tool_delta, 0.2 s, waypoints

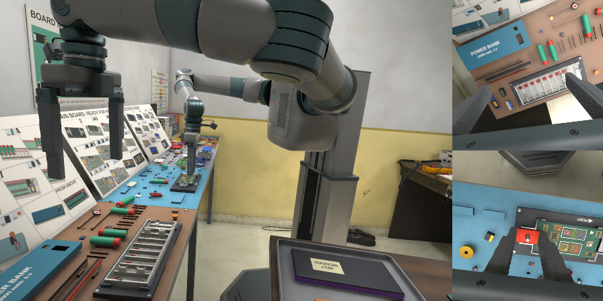R -126 317 1009, 0 100 0, -4 0 -100, 37. L -244 137 450, 1 100 0, 28 0 96, 128. Base. Camera 352, 2 21 98, 100 -7 0

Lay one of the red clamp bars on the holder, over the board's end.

R500499500500500500515 L500500500 B500500500
